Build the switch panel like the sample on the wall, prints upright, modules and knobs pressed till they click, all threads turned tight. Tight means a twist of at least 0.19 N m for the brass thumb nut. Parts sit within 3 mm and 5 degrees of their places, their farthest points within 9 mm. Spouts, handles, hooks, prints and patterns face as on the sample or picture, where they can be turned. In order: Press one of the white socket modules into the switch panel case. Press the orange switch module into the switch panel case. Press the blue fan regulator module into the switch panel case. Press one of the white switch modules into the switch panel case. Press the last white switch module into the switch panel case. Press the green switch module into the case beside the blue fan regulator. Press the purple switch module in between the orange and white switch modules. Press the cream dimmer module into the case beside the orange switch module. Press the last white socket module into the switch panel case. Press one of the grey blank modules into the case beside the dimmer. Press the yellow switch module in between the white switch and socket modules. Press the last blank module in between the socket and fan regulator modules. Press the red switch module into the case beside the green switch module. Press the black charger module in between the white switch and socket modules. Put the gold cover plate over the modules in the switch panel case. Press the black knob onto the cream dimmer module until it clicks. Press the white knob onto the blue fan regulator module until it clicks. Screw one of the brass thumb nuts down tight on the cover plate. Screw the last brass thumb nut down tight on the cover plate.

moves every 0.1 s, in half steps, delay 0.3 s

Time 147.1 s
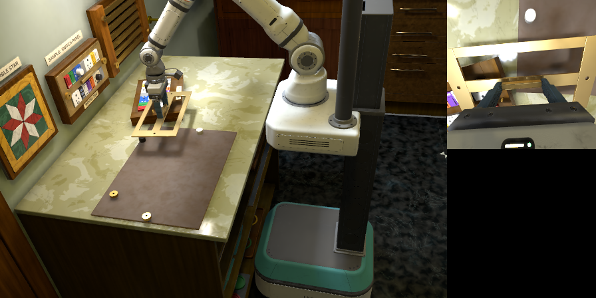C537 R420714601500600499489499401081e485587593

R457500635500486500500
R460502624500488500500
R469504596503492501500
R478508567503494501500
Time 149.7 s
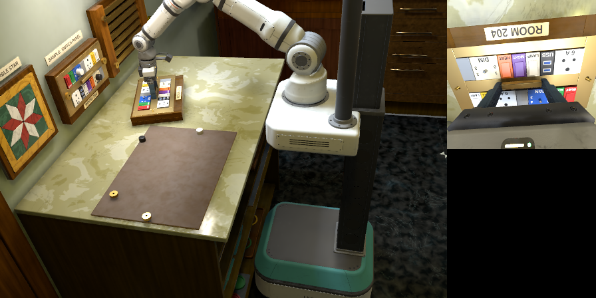C537 R405722649500600500506500400081e474608620

R500502500501500502511
R500498500
R502492499
R501482497
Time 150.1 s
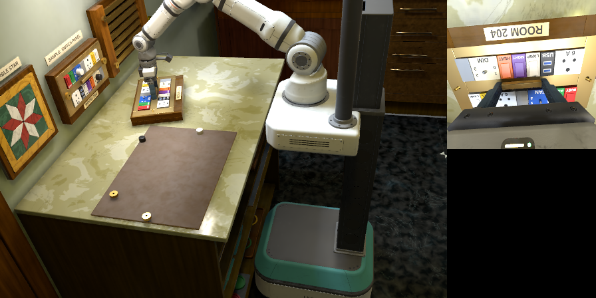C537 R405723649500600499506499400081e474608620

R500472488
R499468473500496500500
R496476447500492500500
R494488421500488500460
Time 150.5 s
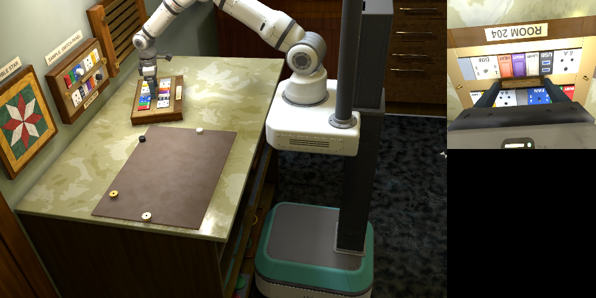C537 R405721648499600500506500400092e475607620

R492496397500484500460
R491498379500480500460
R491500370499480498460
R489500366499480498465
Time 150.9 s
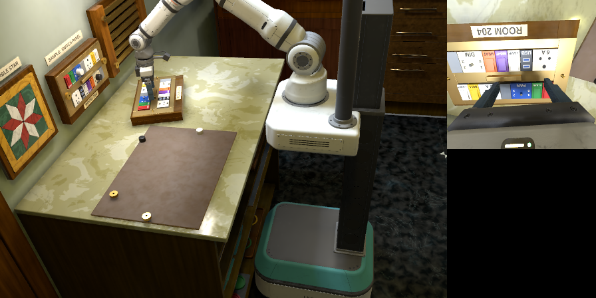C537 R404716636499600500512500401089e476602614

R489504366500478500500
R490508368500478500500
R491516379500480500500
R491526395498484501500
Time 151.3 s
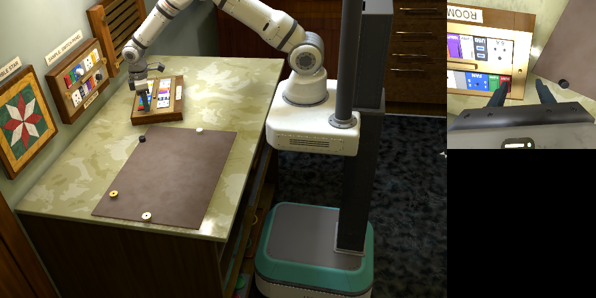C537 R402717609500600500527500404053e475599600

R494530421498488501500
R497526446500492500500
R499518473500496500500
R499510489
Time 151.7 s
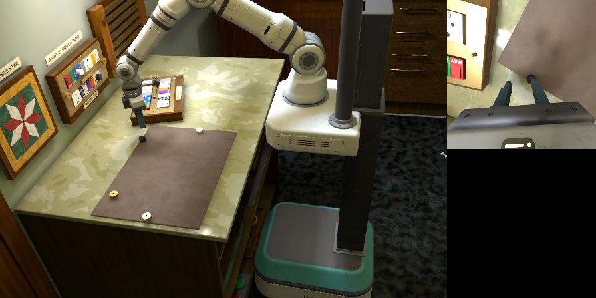C537 R401720587500600500538500408041e472600587

R499504498
hold
hold
R501504502
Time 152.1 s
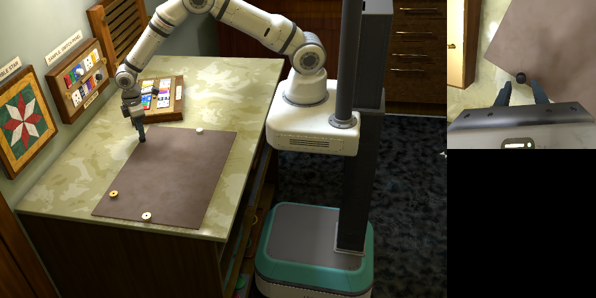C537 R400724580500600500542500409041e470603583

R502512503
R502524503
R501532502
R500528500
R500520500500500500460
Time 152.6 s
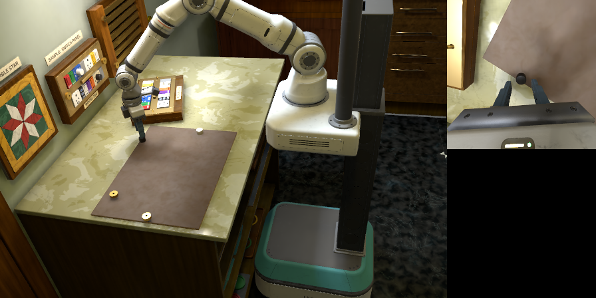C537 R401725580500600500542500409041e470604583

hold
hold
hold
hold
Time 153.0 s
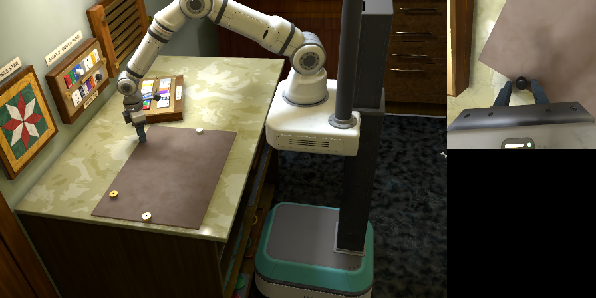C537 R401731580500600500542500409041e468607583

hold
R500498500
R500490504500498500500
R502476512500494500500
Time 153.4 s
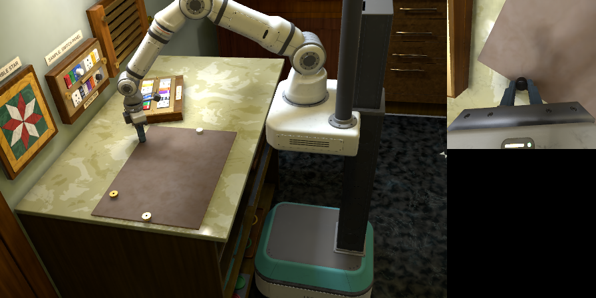C537 R401731580500600500542500409024e468607583

R507450537500486500500
R510430563500476500500
R516428597499462498500
R520438620499452498500
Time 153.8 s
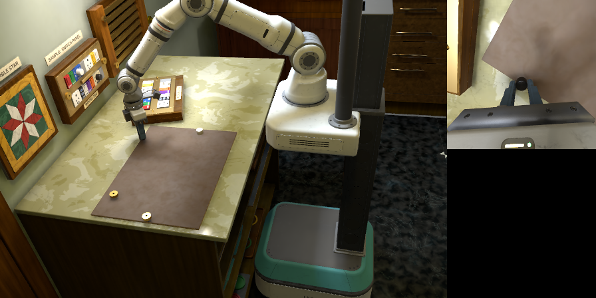C537 R401728582500600500545500410024e469606584

R519460636500446500500
R521480642502444499500
R522496644502442499500
R522500644502442499500
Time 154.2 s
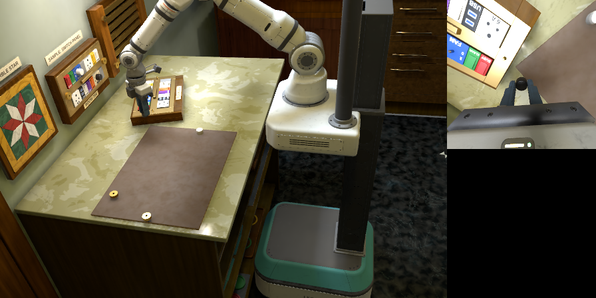C537 R403716599500600499564499423024e475597594

R523500643502442499500
R522500641501444502500
R519502634501446502500
R519502623502450499500
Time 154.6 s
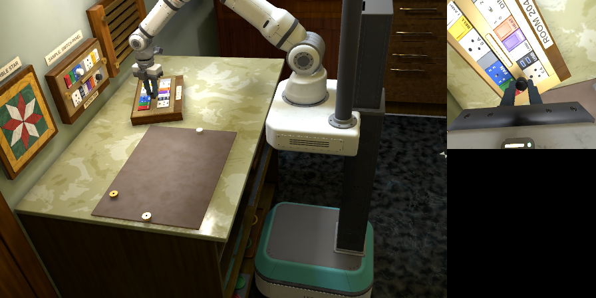C537 R407713629500600499589499455024e478597609

R515506595502460499500
R510508566500474500500
R505508534501486502500
R501506513
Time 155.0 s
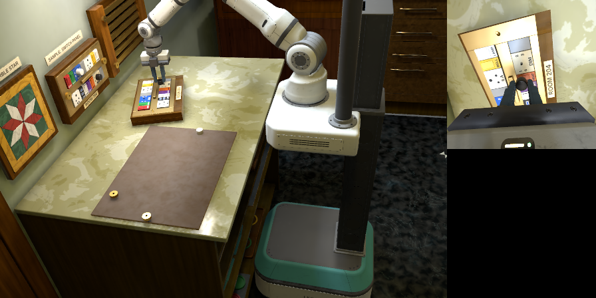C537 R412714660500600499600499496024e480602623

R501504502502498499500
hold
hold
hold
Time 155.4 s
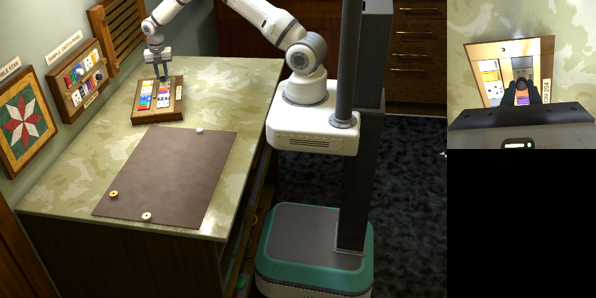C537 R413715666500600500600500505024e481605628

R501500497
R501504497
R501508497499500503500
R501510497
R502514499
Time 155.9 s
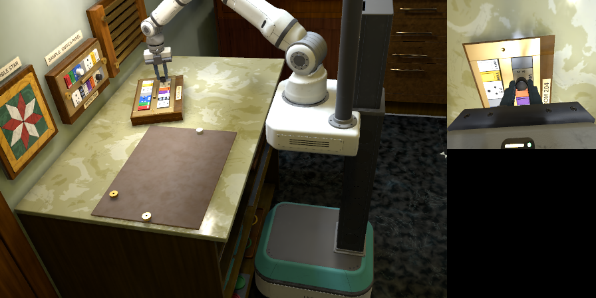C537 R413715666500600500600500505024e481605628

R500518500
R500522500
R500532500
R500542500499500498500
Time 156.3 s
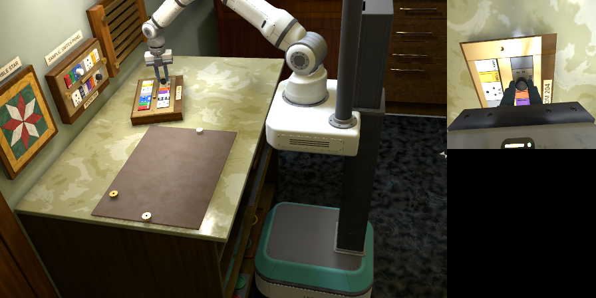C537 R413718666499600500600501505024e480606628

R500552500
R500554504
R500548504
hold
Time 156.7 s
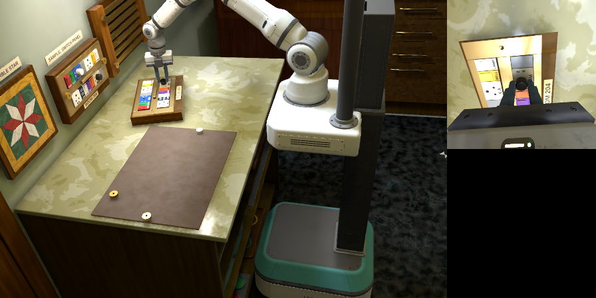C537 R413718665498600500600502505024e480606628

hold
R500550504
hold
R500552504
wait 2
R501526502
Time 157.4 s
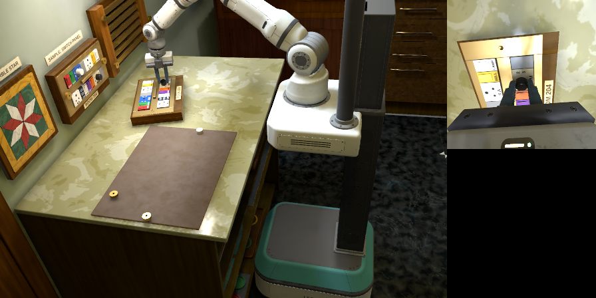C537 R413719665498600500600502505024e479607629

R502502499501500497511
R502498499
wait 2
R498496501
R499492503
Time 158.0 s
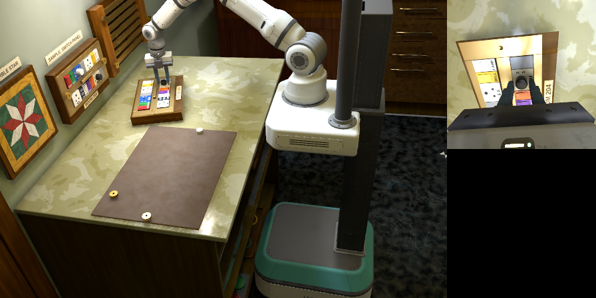C537 R413720665500600500600500505035e480606628

R500486504
R500484504
R500488500
R500494500
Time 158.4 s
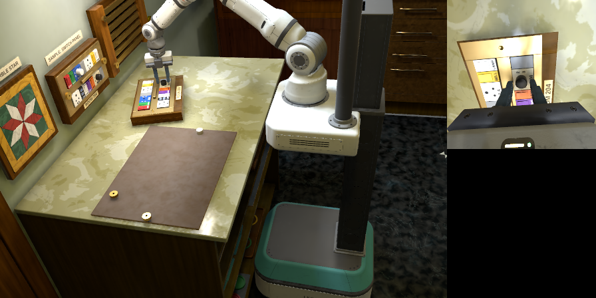C537 R413719665500600500600500505035e480606628

hold
R500500500500500500465
hold
hold
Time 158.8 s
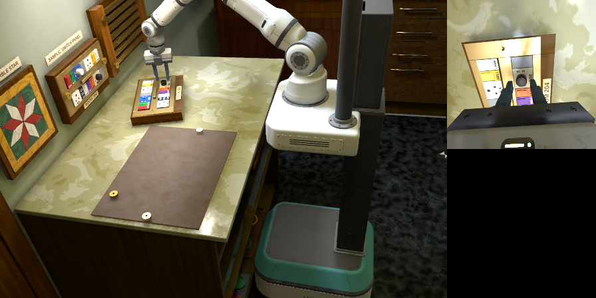C537 R413716666499600500600501505035e481605628

hold
hold
hold
hold
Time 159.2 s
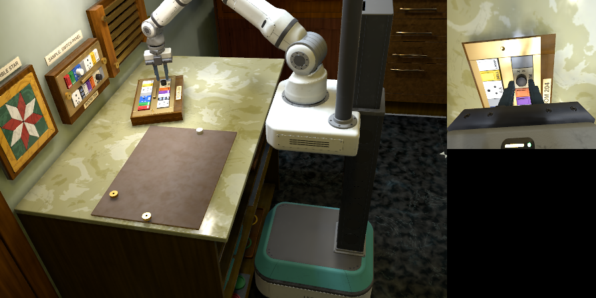C537 R413716666499600500600501505028e481605628

hold
R500502500
R500508500
R500514500
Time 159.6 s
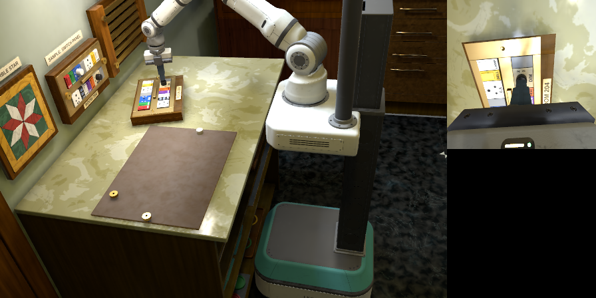C537 R413716666499600500600501505000e481605628

R500516500
R500518500
R500524500
R500532500
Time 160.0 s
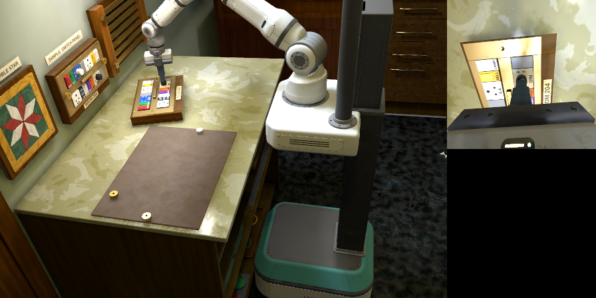C537 R413718666500600500600500505000e480606628

R500536500
R500540500
hold
hold
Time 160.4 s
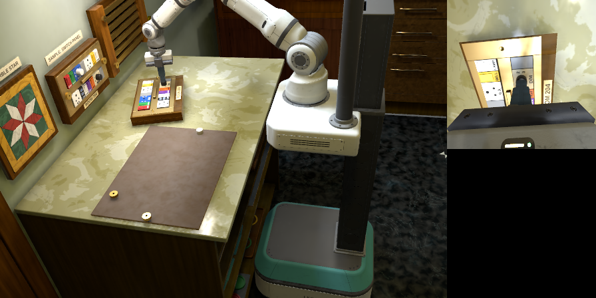C537 R413718666499600500600501505000e480606628

R500520500
R502500499
R505488493
R512480480
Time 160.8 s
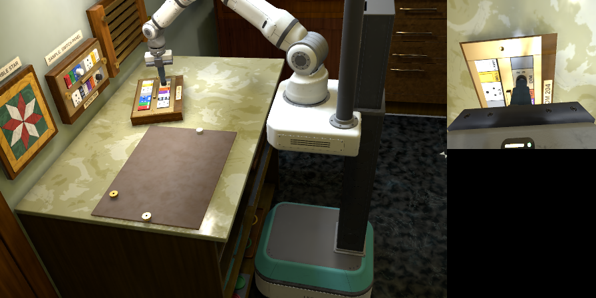C537 R413718666499600500600501505000e480606628

R523472455500498500500
R536474429500496500500
R551484402500496500500
R560494383500496500540
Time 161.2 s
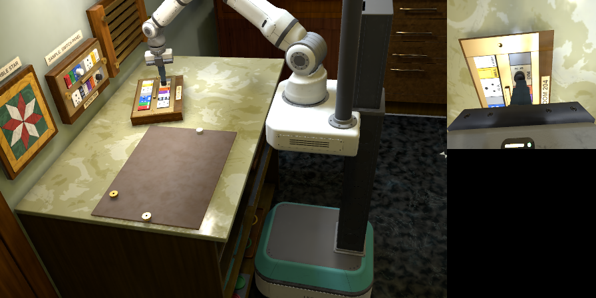C537 R414715663500600500600500505000e481604627

R566498373500494500540
R567500370499494498540
R567500370497494499540
R567502370497494499534
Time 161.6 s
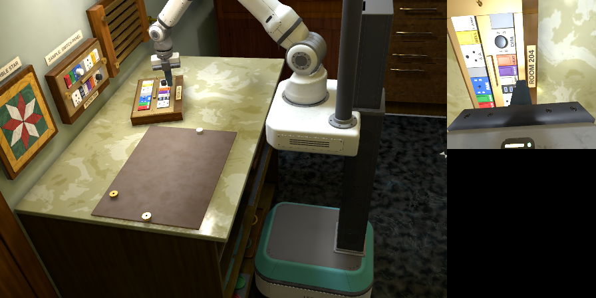C537 R423713645499600500600501508000e487591617

R567508370500494500500
R566518373500496500500
R563530379497496499500
R555538391497496499500
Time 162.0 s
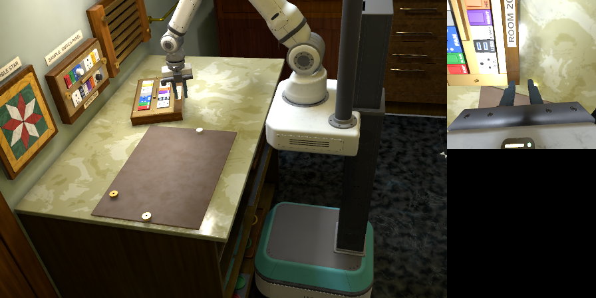C537 R437713619499600500599501512025e494581603

R543540414499496498500
R530536439
R516528468
R507516487
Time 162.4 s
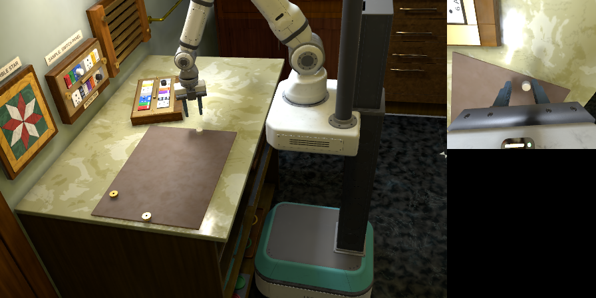C537 R452719592499600500599501516041e496577591

R501506497
hold
hold
R498506501
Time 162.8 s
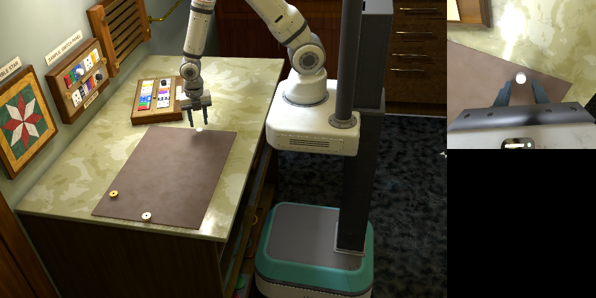C537 R455724585500600500599500516041e493580586

R498514501
R498528501
R498534501
R500530500
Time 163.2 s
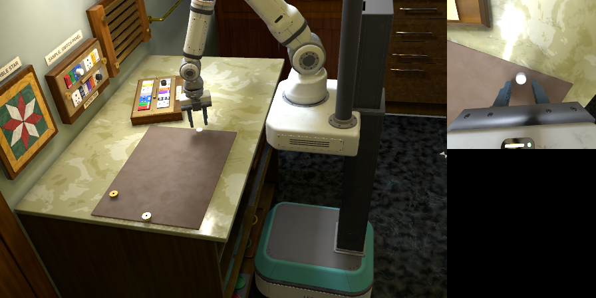C537 R455724585500600500599500516041e492580586

R500520500500498500460
R500510500
hold
hold
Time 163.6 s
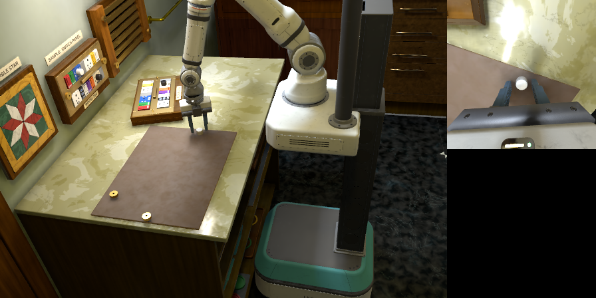C537 R455731586500600500599500517041e487584586

hold
hold
R500498500
R500490500
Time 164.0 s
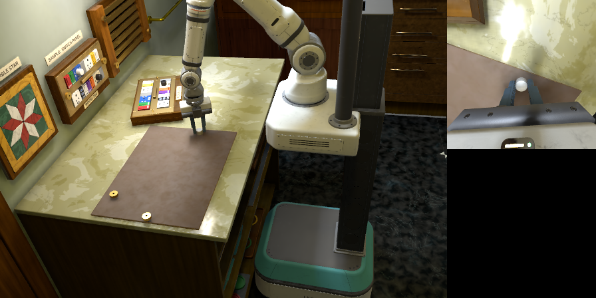C537 R454732586500600500598500517025e486585586

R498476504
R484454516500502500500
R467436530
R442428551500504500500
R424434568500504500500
